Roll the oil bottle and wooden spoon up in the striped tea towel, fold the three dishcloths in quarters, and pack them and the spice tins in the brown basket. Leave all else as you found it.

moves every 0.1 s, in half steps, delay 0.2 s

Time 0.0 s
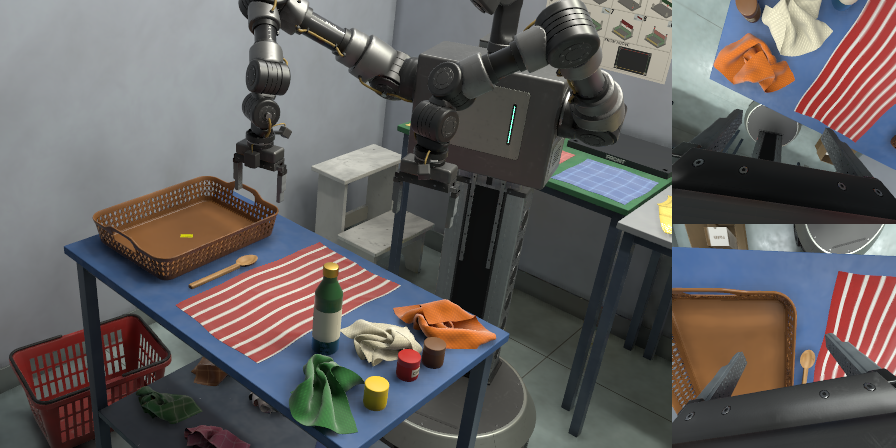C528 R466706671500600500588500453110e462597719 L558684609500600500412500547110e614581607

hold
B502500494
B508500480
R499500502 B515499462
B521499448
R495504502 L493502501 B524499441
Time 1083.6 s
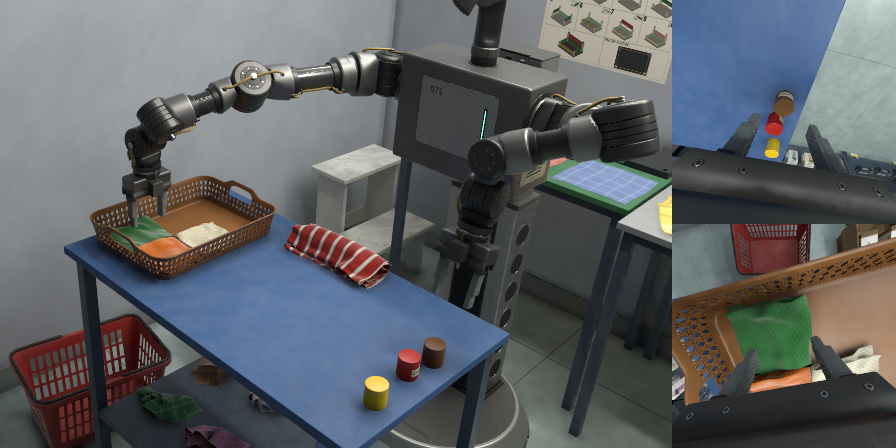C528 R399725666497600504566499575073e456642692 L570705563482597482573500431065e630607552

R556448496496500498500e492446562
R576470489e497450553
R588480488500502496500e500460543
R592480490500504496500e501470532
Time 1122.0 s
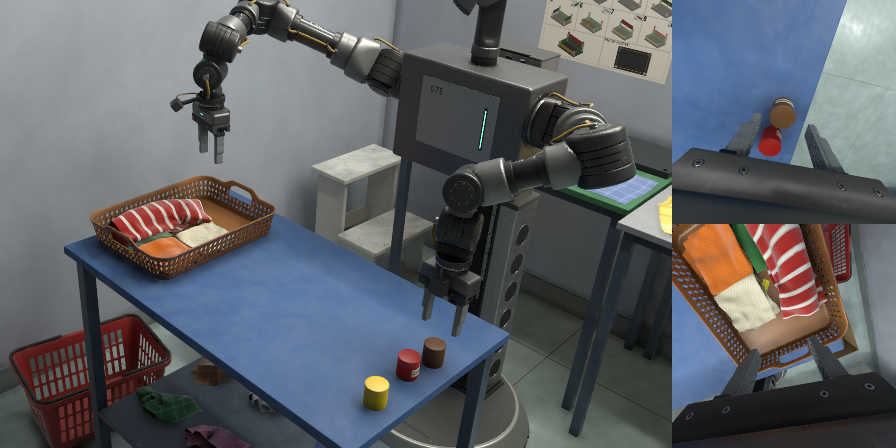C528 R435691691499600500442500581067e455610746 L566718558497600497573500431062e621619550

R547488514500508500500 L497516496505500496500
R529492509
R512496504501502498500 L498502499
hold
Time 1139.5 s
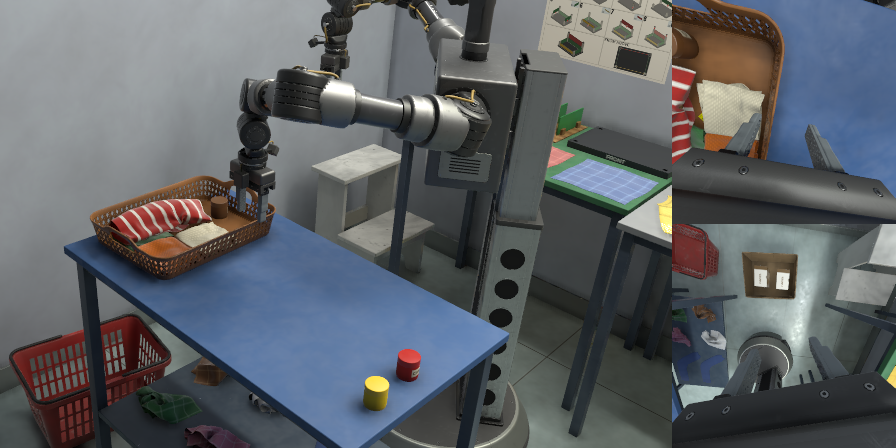C528 R509688823500600500539500592067e564608848 L464713653499600501573501432062e491619602

L531520417
L531520417
L531520417
L530520419
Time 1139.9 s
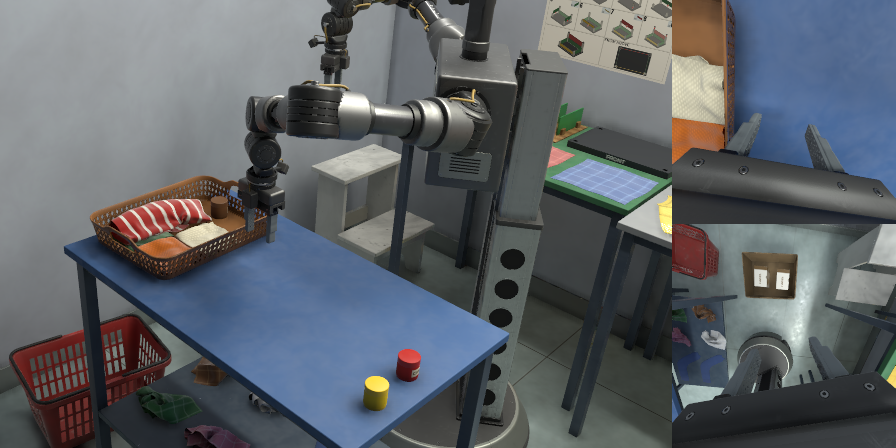C528 R509688823500600500539500592067e564608848 L471716634500600500573500431062e498622586

L530520419
L530520419
L530520419
L532518420
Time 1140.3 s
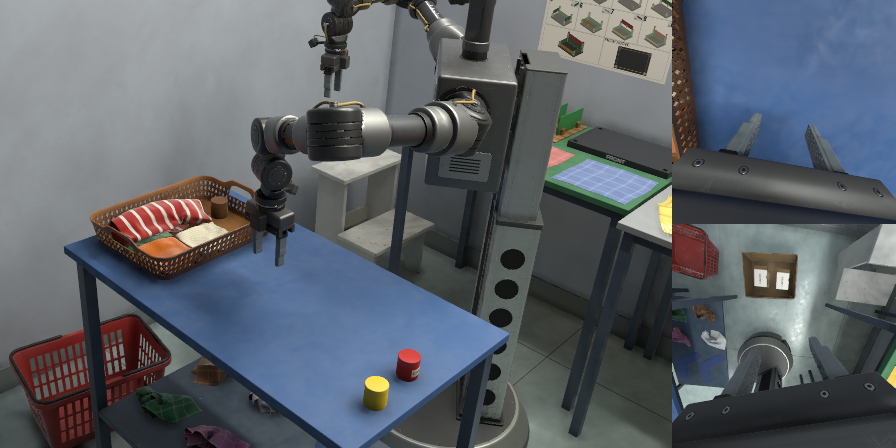C528 R509688823500600500539500592067e564608848 L477721616500600500573500431062e509626571

L538512430
L546506440
L548502444
L548500444
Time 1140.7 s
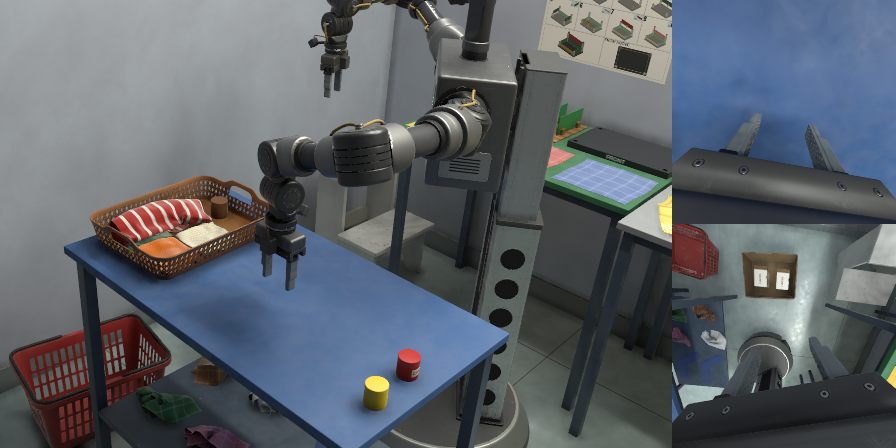C528 R509688823500600500539500592067e564608848 L484724600500600500573500431062e522630559

L547500446
L548502444
L548502444
L548502444
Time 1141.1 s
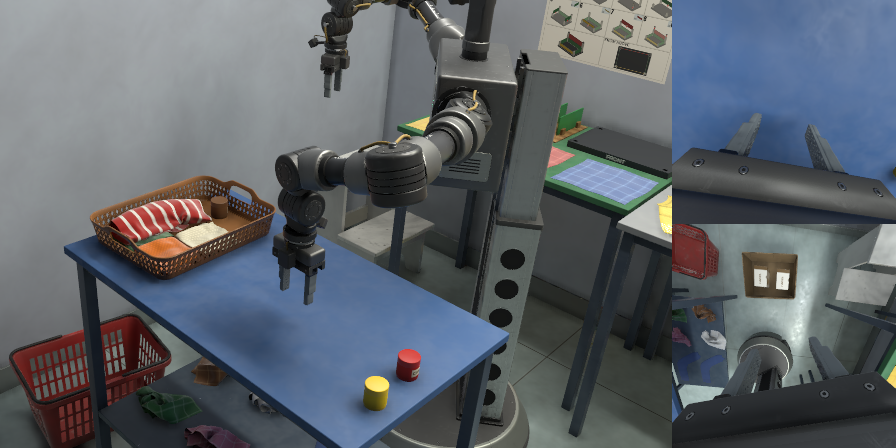C528 R509688823500600500539500592067e564608848 L495725588500600500573500431062e537635549

L548502444
L547502446
L545504449
Re500500500 L545502449e567514489
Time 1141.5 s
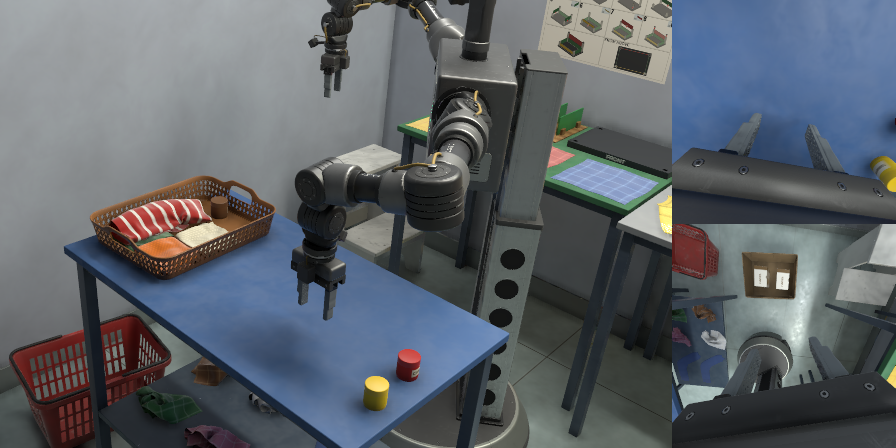C528 R509688823500600500539500592067e564608848 L505725575500600500573501431062e553641543

L554498454e571500490
Re500500500 L566492463e576490493
L571490470e582488496
L572490471e581484501
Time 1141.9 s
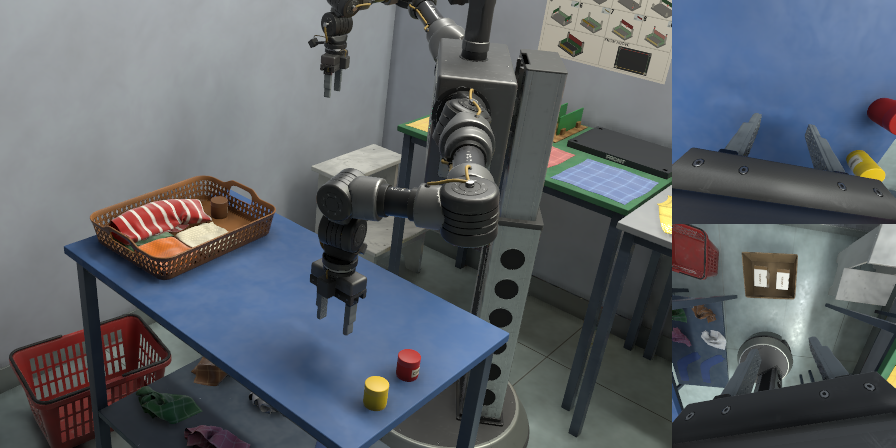C528 R509688823500600500539500592067e564608848 L516725565500600500573500431062e569644541

L570490472e580474507
L567492472e576466507
L547494480e551472507
hold
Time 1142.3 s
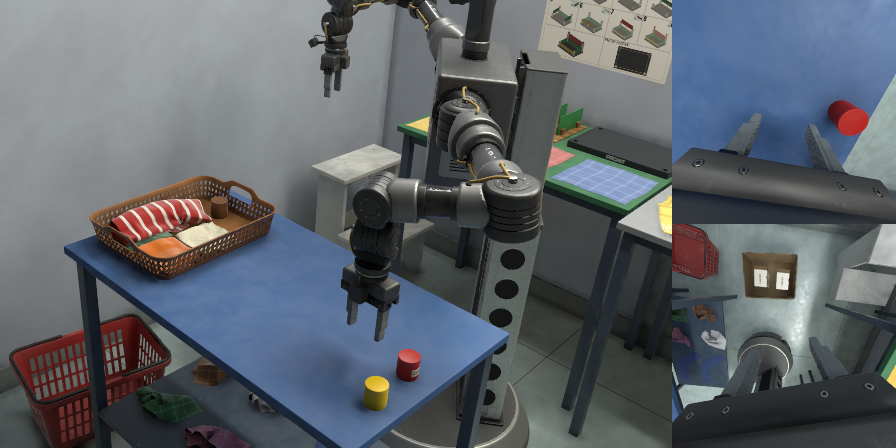C528 R509688823500600500539500592067e564608848 L531723558499600500573500431062e586640541

hold
hold
hold
hold
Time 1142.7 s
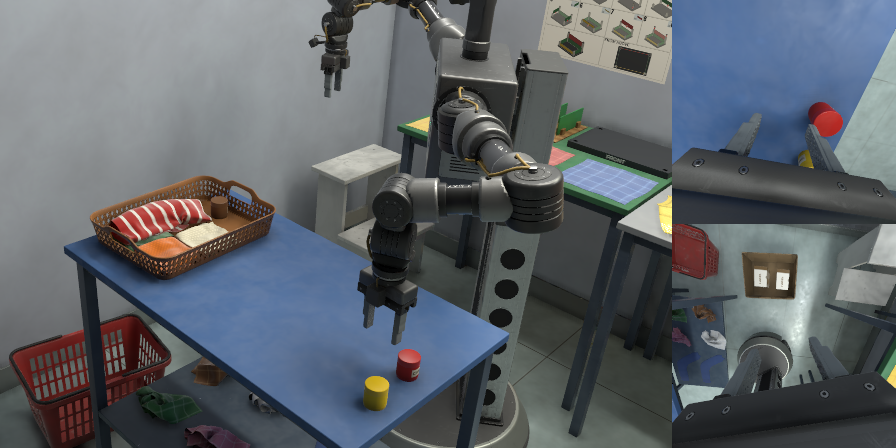C528 R509688823500600500539500592067e564608848 L537722556500600500573500431062e593637542

L530496482e530478507
L557494462e555454516
L571494452e566442522
L566494458e551446523
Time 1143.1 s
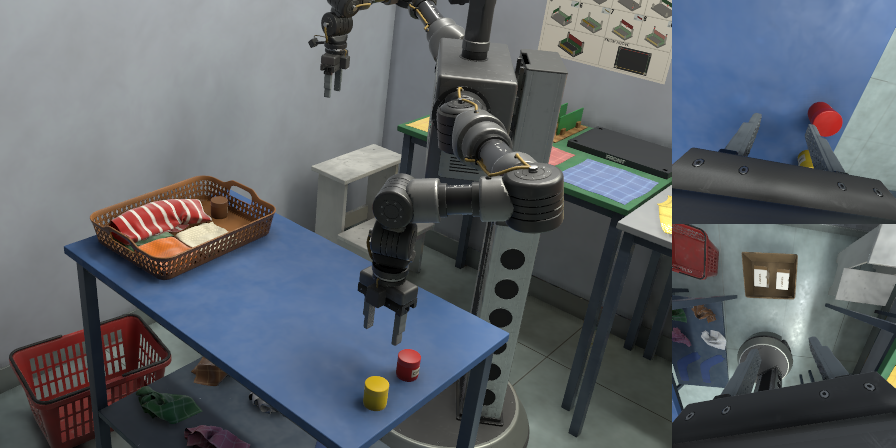C528 R509688823500600500539500592067e564608848 L539722554500600500573500431062e595635542

L541496474e533464515
hold
L499500497
hold
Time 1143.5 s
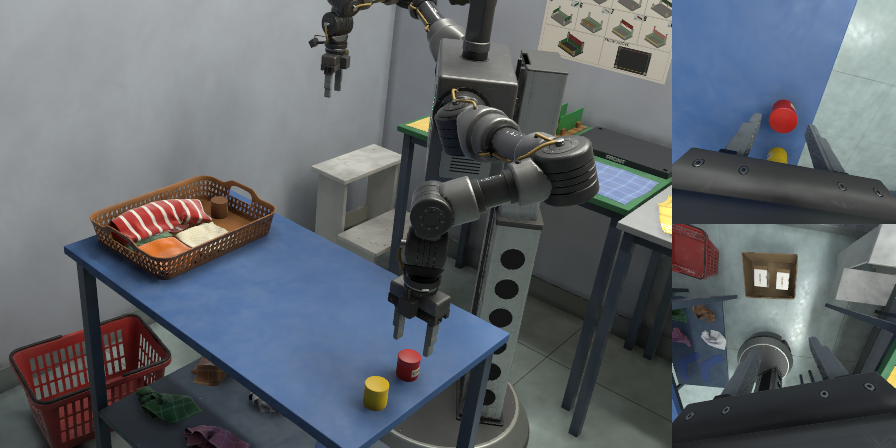C528 R510688823500600500539500592067e564608848 L552721546500600500573500431062e606625546

L500502500
L500514500
L500526500
L498532499500498500500
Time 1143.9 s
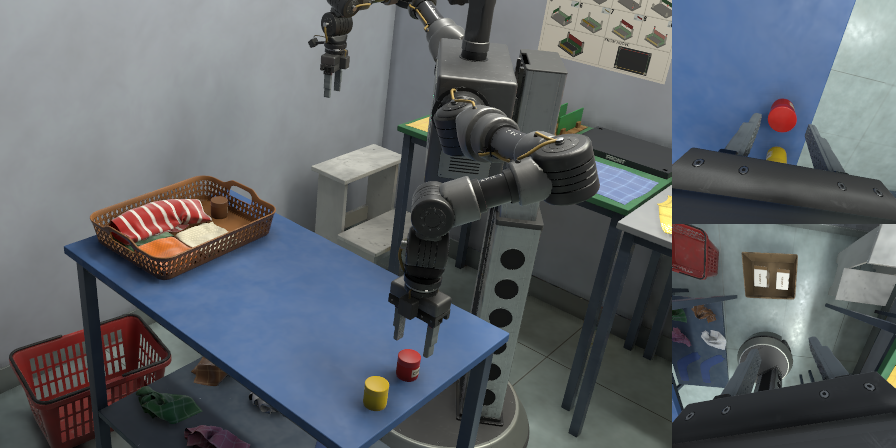C528 R509688823500600500539500592067e564608848 L552721546500600500573500431062e606624546

L498532499
L498532499
L499530497
L500518500
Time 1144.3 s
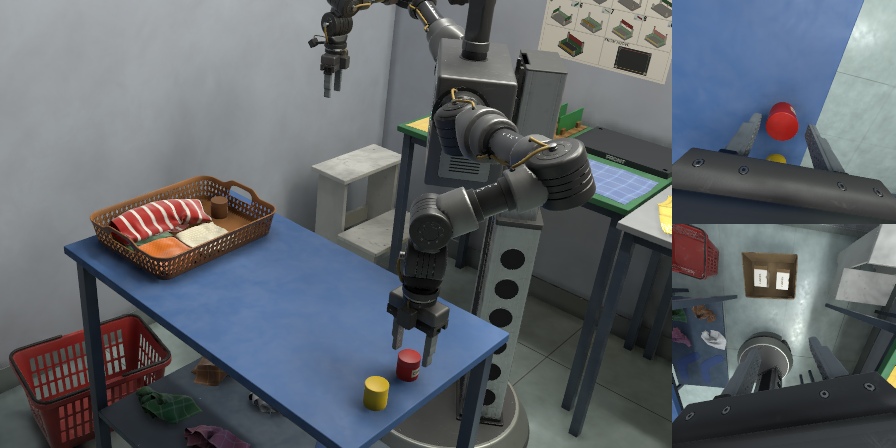C528 R509688823500600500539500592067e564608848 L551728545500600500573500432062e604627545

hold
hold
hold
hold
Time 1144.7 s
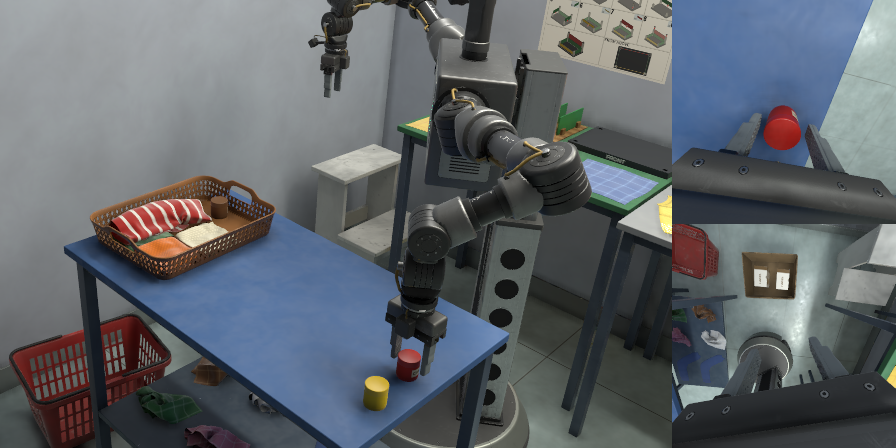C528 R509688823500600500539500592067e564608848 L551732545500600500573500432062e602628545

L501500498500500500494
hold
L500500500
L500500500500500500494
hold
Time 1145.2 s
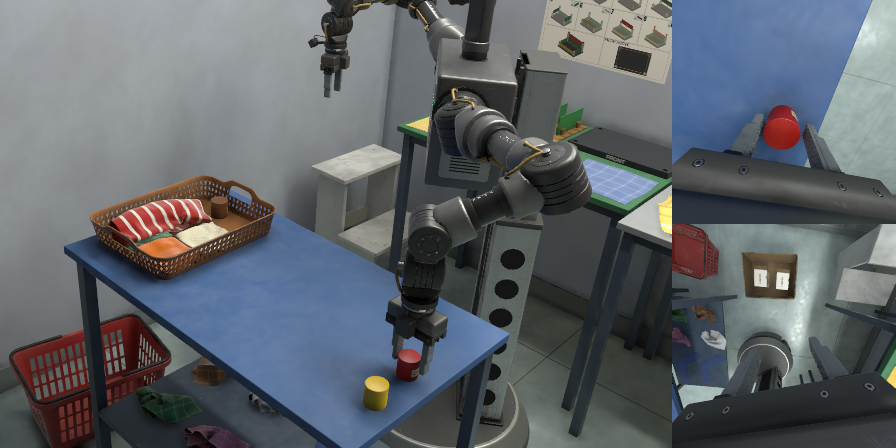C528 R509688823500600500539500592067e564608848 L551732545500600500573500432056e602628545

L500500500500500500494
hold
L500500500500500500494
hold
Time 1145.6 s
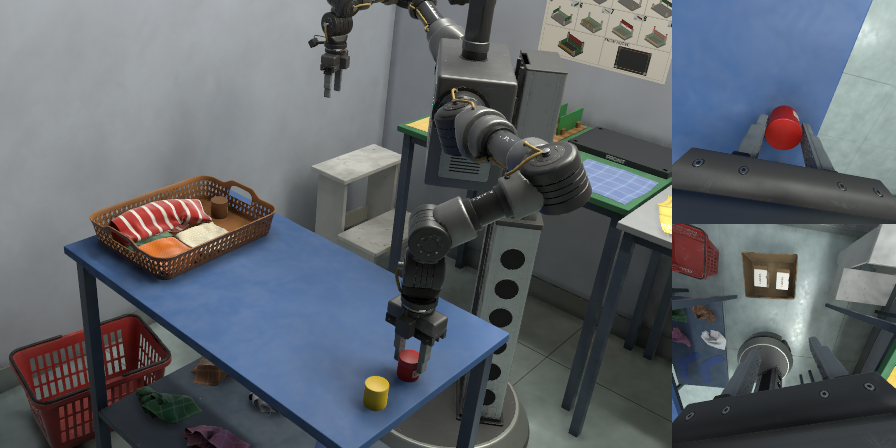C528 R509688823500600500539500592067e564608848 L551732545500600500573500432045e602628545

L500500500500500500494
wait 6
L498488504
L495476504500502500500
L496470507
L492472507
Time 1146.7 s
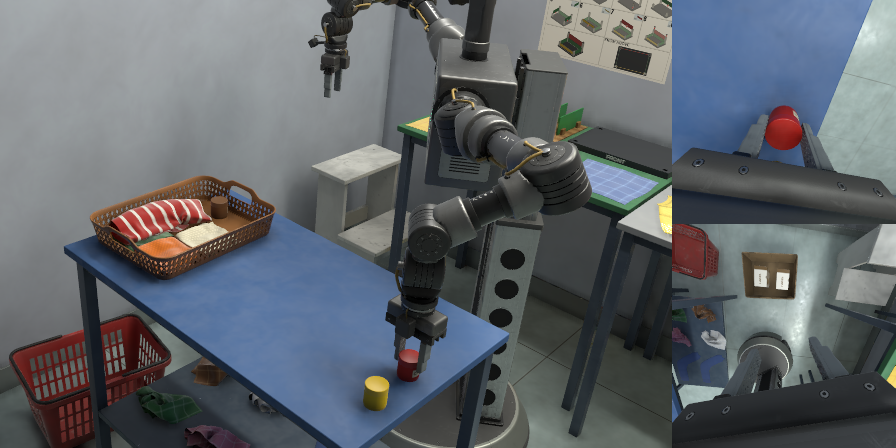C528 R509688823500600500539500592067e564608848 L551731545500600500573500432044e602628545

L471482516e480508494
L447492526
L436498531
L435500533
